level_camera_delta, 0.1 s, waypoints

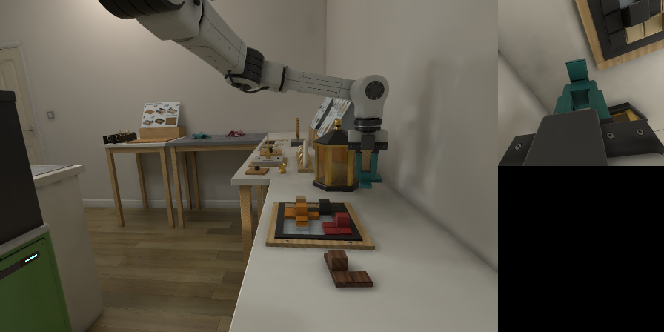R 312 201 717, 0 100 1, -94 0 34, 26. Base. Camera 296, -1 22 98, 100 5 0

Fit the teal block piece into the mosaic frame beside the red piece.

R440494453499491501474 B500500500
